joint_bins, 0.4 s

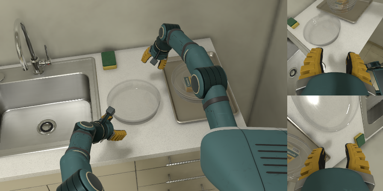R joints 30 49 -11 47 10 58 25, 659 -575 160, 38 7 -92, 85 38 37, 49. L joints -18 62 13 78 30 33 69, 592 -234 138, 1 -76 -65, -94 21 -26, 56. Torso joints 170. Camera -43 380 1316, 41 -51 -76, -81 -59 -4

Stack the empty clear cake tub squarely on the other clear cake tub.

129 133 125 142 142 95 163 140 145 153 163 128 162 76 121 161 128
